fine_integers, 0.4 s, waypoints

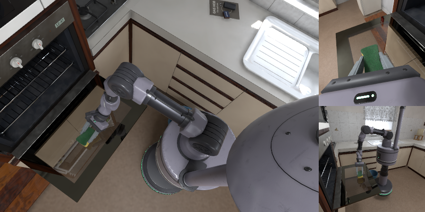R 500 211 815, 14 69 -71, 98 -20 0, 51. Camera 163 286 1939, 9 -37 -93, -84 -53 13
49970,21093,81514,-19580,-16009,-8115,5128

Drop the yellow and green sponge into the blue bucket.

46263,11688,81754,-22099,-13517,-9051,4948
